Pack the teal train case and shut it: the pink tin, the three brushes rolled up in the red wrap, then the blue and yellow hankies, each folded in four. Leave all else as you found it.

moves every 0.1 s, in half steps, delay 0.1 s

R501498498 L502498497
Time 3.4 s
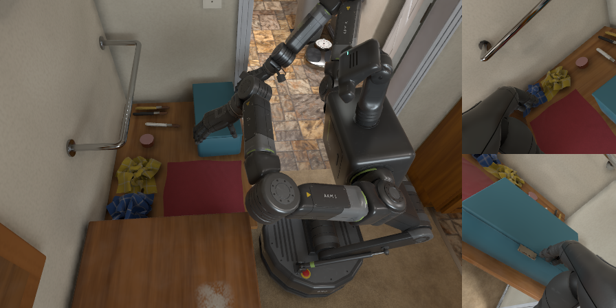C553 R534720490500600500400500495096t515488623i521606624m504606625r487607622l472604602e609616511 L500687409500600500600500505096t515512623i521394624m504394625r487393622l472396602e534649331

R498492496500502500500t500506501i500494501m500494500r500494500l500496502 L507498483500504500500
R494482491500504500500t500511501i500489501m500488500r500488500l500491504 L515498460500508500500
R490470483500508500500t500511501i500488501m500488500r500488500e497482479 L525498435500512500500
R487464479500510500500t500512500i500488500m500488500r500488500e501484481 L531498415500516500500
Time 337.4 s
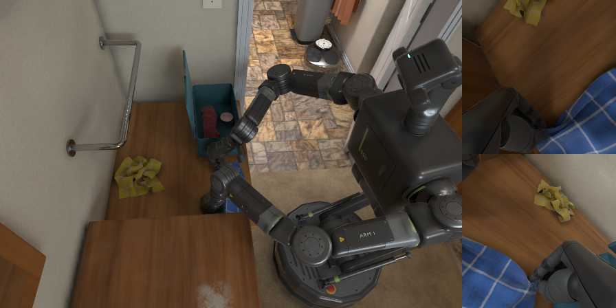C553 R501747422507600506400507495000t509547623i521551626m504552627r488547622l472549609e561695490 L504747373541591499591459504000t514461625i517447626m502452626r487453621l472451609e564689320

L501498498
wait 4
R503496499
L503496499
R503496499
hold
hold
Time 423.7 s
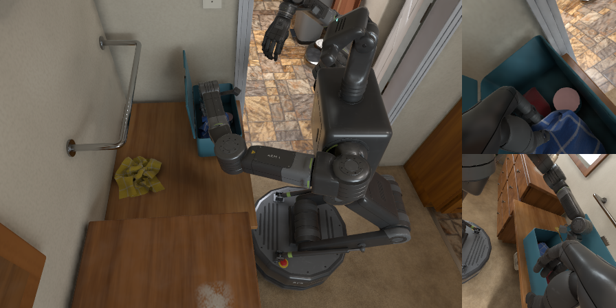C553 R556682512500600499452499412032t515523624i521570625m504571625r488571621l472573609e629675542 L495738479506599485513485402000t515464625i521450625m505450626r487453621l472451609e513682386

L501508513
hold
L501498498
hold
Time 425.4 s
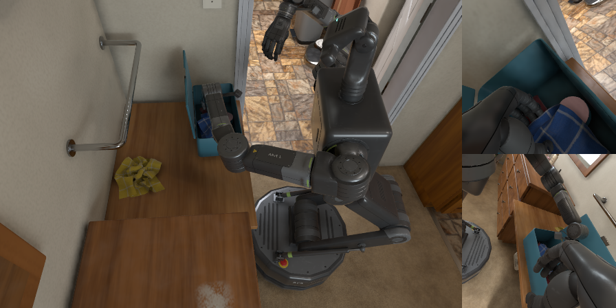C553 R556682512500600499452499412032t515523624i521570625m504571625r488571621l472573609e629675542 L495741485501600493513493401036t515479624i521428625m504428625r487427621l472426609e515685389

L501498506504500501500
L499498504504500501500
L499498502504500501500
hold
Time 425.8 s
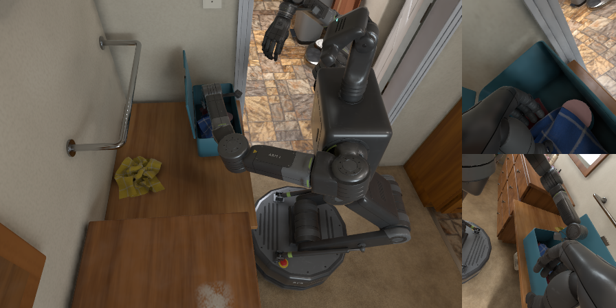C553 R556682512500600499452499412032t515523624i521570625m504571625r488571621l472573609e629675542 L494741487501600496513496401036t515479624i521428625m504428625r487427621l472425609e515686389

L501498498
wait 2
L501500503503500502500
L500500510508500503500
L500500514511500502500
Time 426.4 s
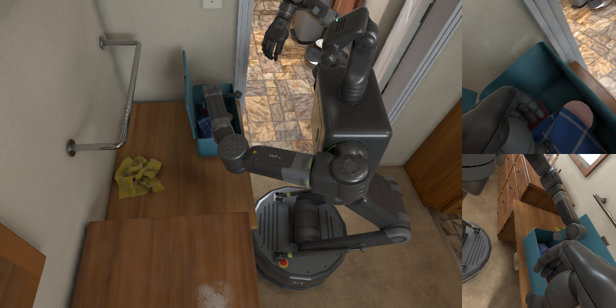C553 R556682512500600499452499412032t515523624i521570625m504571625r488571621l472573609e629675542 L494741488500600498513498401036t515479624i521428625m504428625r487427621l472425609e515686389

L499500516513500502500
L499500516513500502500
L498500518513500502500
L498498518509500504500
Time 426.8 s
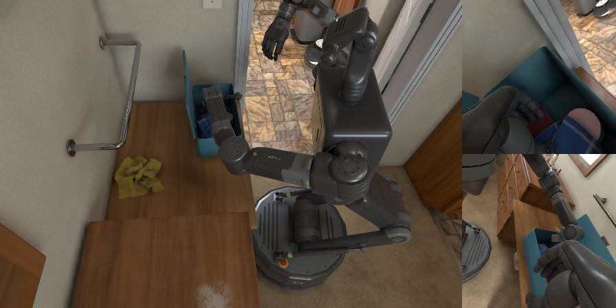C553 R556682512500600499452499412032t515523624i521570625m504571625r488571621l472573609e629675542 L494742492499600507513507401036t515479624i521428625m504428625r487427621l472425609e516689389

L498498518508500506500
L499496516508500506500e503496509
L499498512507500504500
L500496507
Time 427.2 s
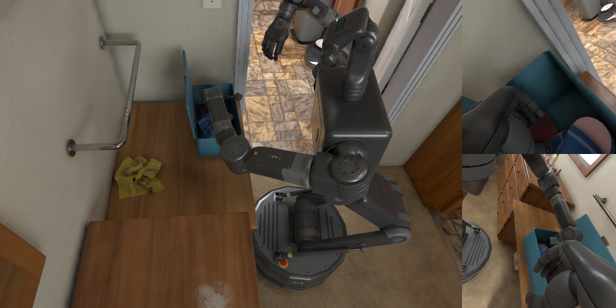C553 R556682512500600499452499412032t515523624i521570625m504571625r488571621l472573609e629675542 L493742496496599513513513402036t515479624i521428625m504428625r487427621l472425609e517690391

hold
hold
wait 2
L502466489496498502500
L505434482493498503500
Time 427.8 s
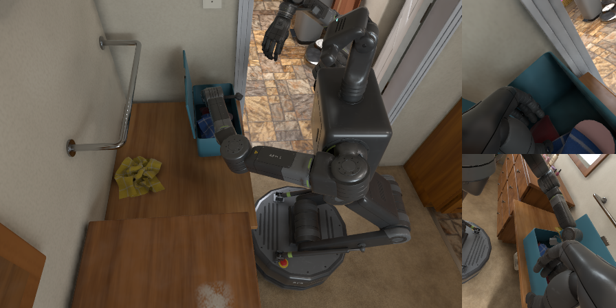C553 R556682512500600499452499412032t515523624i521570625m504571625r488571621l472573609e629675542 L493742497495599513512514402036t515479624i521428625m504428625r487427621l472425609e517690391

L508414474493498503500
L511416469493498500500
L513422460
L513434453496498499500e477454460
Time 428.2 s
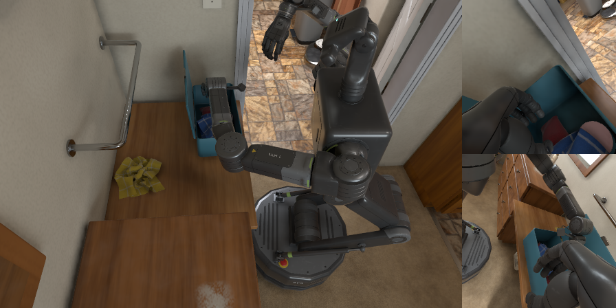C553 R556682512500600499452499412032t515523624i521570625m504571625r488571621l472573609e629675542 L494727492493599509514510401036t515479624i521428625m504428625r487427621l472425609e513681386

L512444440496496499500e476442447
L514450430496496499500e477442438
L513458424497494498500e481458432
L511470420497494498500e487476431
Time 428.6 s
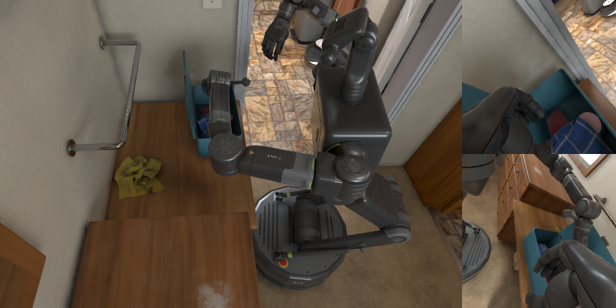C553 R556682512500600499452499412032t515523624i521570625m504571625r488571621l472573609e629675542 L497714480493600506516507402036t515479624i521428625m504428625r487427621l472425609e508670375

L507482418497492498500e491486428
L505490414497490498500e495492426
L504496409496488495500e498494421
L504494406497486493500e502504419
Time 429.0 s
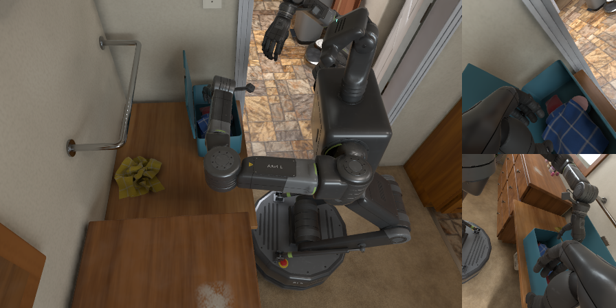C553 R556682512500600499452499412032t515523624i521570625m504571625r488571621l472573609e629675542 L499711464493600504522505403036t515479624i521428625m504428625r487427621l472425609e505667359

L504496406497484493500e506510420
L502496405497482493500
L501496409497480493500
L502500412496478495500
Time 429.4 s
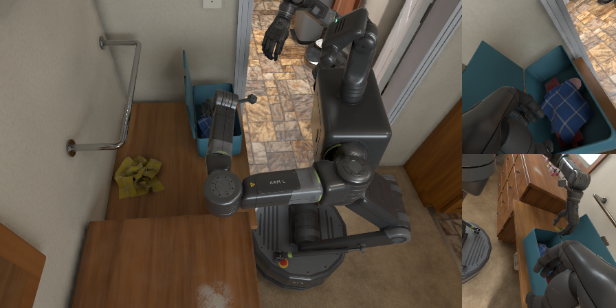C553 R556682512500600499452499412032t515523624i521570625m504571625r488571621l472573609e629675542 L499710444497600502533503406036t515479624i521428625m504428625r487427621l472425609e507668341

L499502417496476495500
L494502416497474498500
L486506418497472498500
L479510418498470499500e529498435
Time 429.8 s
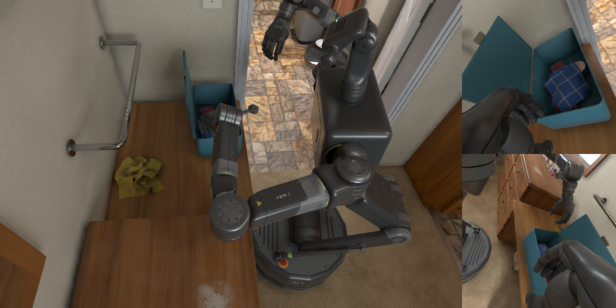C553 R556682512500600499452499412032t515523624i521570625m504571625r488571621l472573609e629675542 L499710426500600500549500413036t515479624i521428625m504428625r487427621l472425609e511668326

L471514425498468499500e527498446
L467516431498466499500
L464520442497466498500
L462520452497468498500
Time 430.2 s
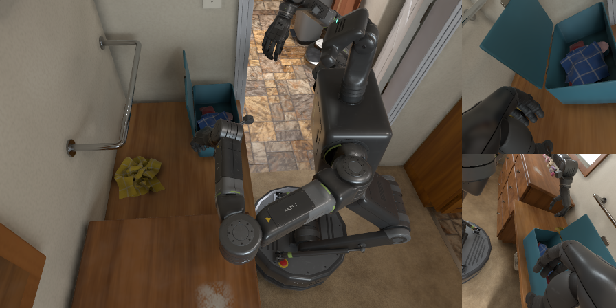C553 R557682512500600499452499412032t515523624i521570625m504571625r488571621l472573609e629675542 L493713411501600499568499427036t515479624i521428625m504428625r487427621l472425609e517668314

L459522465497470498500
L458526474499470497500
L454532478499470497500
L450534481497470498500
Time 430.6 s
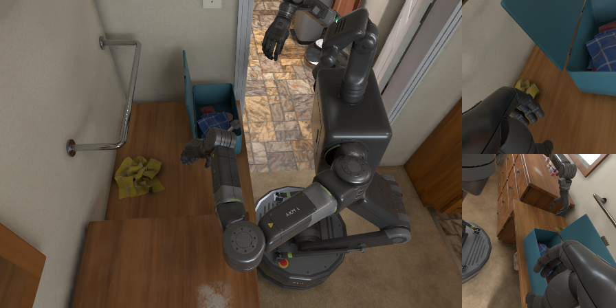C553 R556682512500600499452499412032t515523624i521570625m504571625r488571621l472573609e629675542 L485718403503600498583496444036t515479624i521428625m504428625r487427621l472425609e519671312

L445538482497470498500
L442540485499472497500e491514520
L441544487499472497500e489514524
L439546490499472497500e486518531
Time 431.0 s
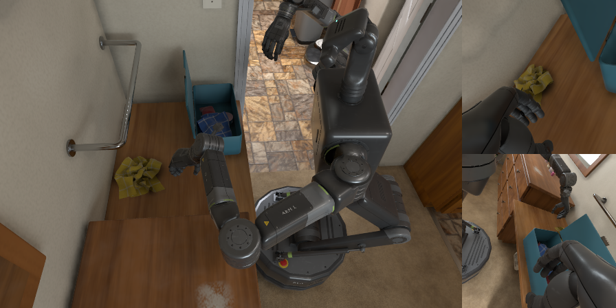C553 R556682512500600499452499412032t515523624i521570625m504571625r488571621l472573609e629675542 L474726400506600497592493463036t515479624i521428625m504428625r487427621l472425609e517674315

L432554497498472496500e481526543
L425558504499472497500e480528554
L428558507499476497500e481528557
L439548507499480497500e484522552
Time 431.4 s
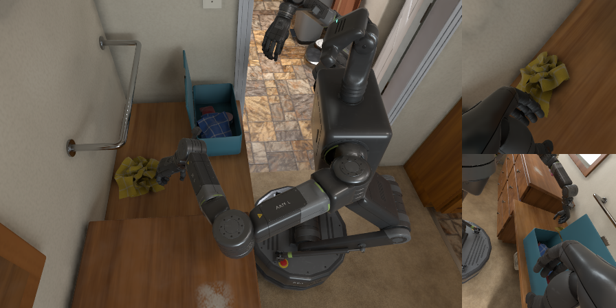C553 R556682512500600500452499412032t515523624i521570625m504571625r488571621l472573609e629675542 L460737399510599498598489482036t515479624i521428625m504428625r487427621l472425609e513679324

L464530502
hold
hold
hold
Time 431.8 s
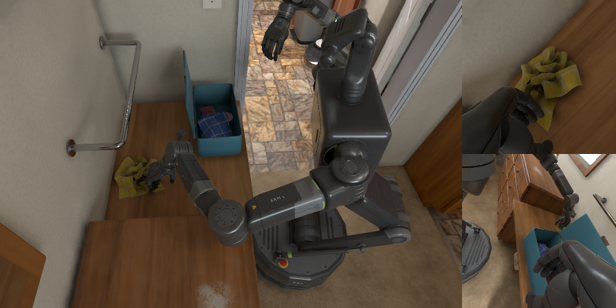C553 R556682512500600499452499412032t515523624i521570625m504571625r488571621l472573609e629675542 L451744400512599499599488491036t515479624i521428625m504428625r487427621l472425609e511682331

hold
hold
L500508500500498500500
L497518501
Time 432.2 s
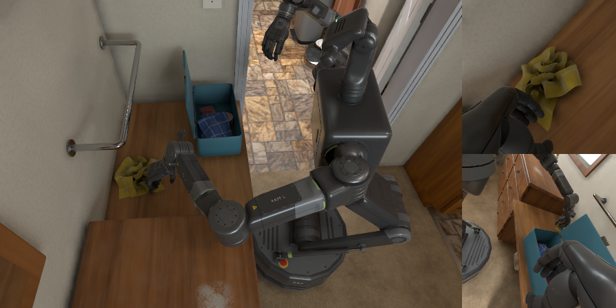C553 R556682512500600499452499412032t515523624i521570625m504571625r488571621l472573609e629675542 L452744400512599499599488491036t515479624i521428625m504428625r487427621l472425609e511682331

L497524501
L496526499
L496524502
L497518501
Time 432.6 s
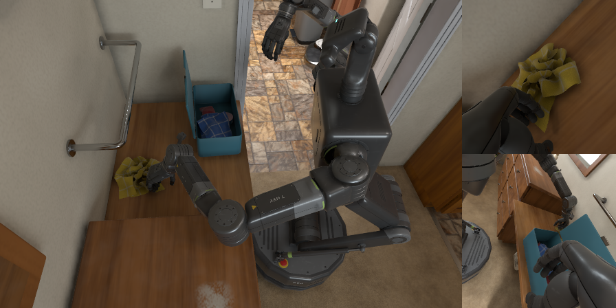C553 R556682512500600499452499412032t515523624i521570625m504571625r488571621l472573609e629675542 L451749400512599499599488492036t515479624i521428625m504428625r487427621l472425609e511684332

L500508500
hold
hold
hold
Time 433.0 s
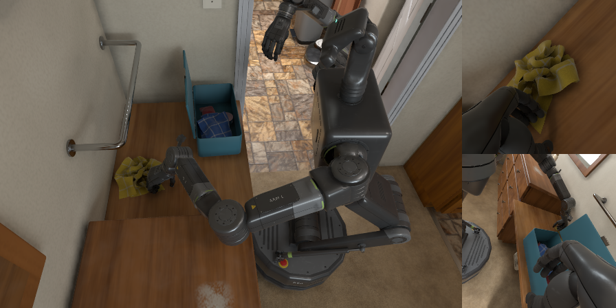C553 R556682512500600499452499412032t515523624i521570625m504571625r488571621l472573609e629675542 L451752401512599499599488492036t515479624i521428625m504428625r487427621l472425609e511686333

hold
L499500497
L501502498
L501504498
hold
L501504498
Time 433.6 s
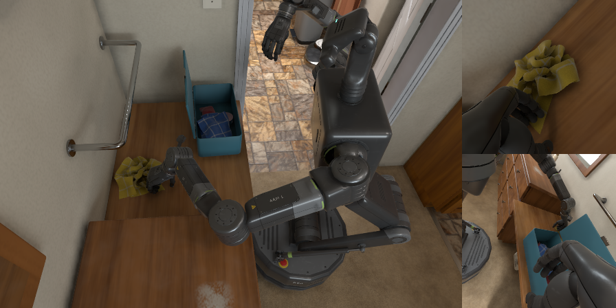C553 R556682512500600499452499412032t515523624i521570625m504571625r488571621l472573609e629675542 L450752401512599499599488492036t515479624i521428625m504428625r487427621l472425609e512686333

hold
L503504499501500498500
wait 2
L505504496
L512504489
